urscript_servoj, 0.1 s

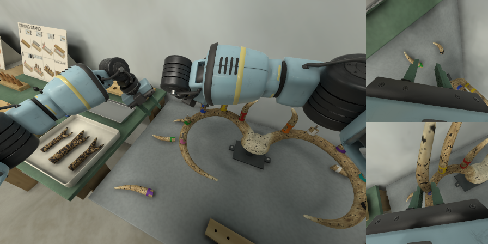R joints 125 8 -99 82 -122 100 -69, 627 -76 214, 53 -43 -73, -64 -77 0, 21. L joints 105 25 -72 63 -89 74 -125, 665 122 137, 12 -44 -89, 33 -83 46, 41. Torso joints 393. Base. Head 0 46. Camera 200 0 538, 70 0 -72, 0 -100 0
servoj([2.1779, 0.1397, -1.7282, 1.4270, -2.1280, 1.7383, -1.2002]) # right
rq_move(206) # right
servoj([1.8281, 0.4420, -1.2572, 1.1065, -1.5456, 1.2942, -2.1883]) # left
rq_move(159) # left
set_torso([0.393])
set_base([0.000, 0.000, 0.0000])
set_head([-0.0016, 0.7984])

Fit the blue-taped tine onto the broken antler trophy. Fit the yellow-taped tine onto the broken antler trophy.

servoj([2.1690, 0.1391, -1.7344, 1.4271, -2.1344, 1.7320, -1.1941]) # right
rq_move(252) # right
set_base([0.000, 0.000, 0.0001])
